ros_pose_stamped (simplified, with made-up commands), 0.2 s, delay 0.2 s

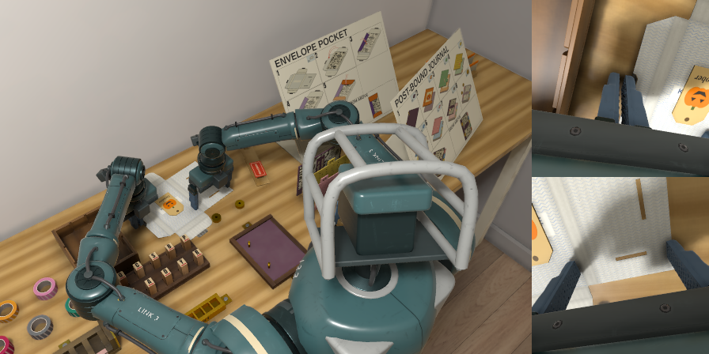R 567 -27 14, 15 2 -99, 13 -99 0, 102. L 598 176 19, 14 2 -99, 14 -99 0, 5. Base. Camera -224 403 1010, 54 -42 -72, -62 -79 0
right_pose: {position: {x: 0.5674, y: -0.0271, z: 0.0141}, orientation: {x: -0.995, y: -0.063, z: -0.074, w: 0.005}}
right_gripper: {position: 0.1019}
left_pose: {position: {x: 0.5983, y: 0.1761, z: 0.0193}, orientation: {x: -0.995, y: -0.068, z: -0.072, w: 0.007}}
left_gripper: {position: 0.0053}
base: {forward: 0.0000, left: 0.0000, turn_left: 0.000}

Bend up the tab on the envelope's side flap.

right_pose: {position: {x: 0.5673, y: -0.0269, z: 0.0023}, orientation: {x: -0.995, y: -0.064, z: -0.072, w: 0.005}}
left_pose: {position: {x: 0.6002, y: 0.1679, z: 0.0109}, orientation: {x: -0.995, y: -0.068, z: -0.073, w: -0.001}}
left_gripper: {position: 0.0080}
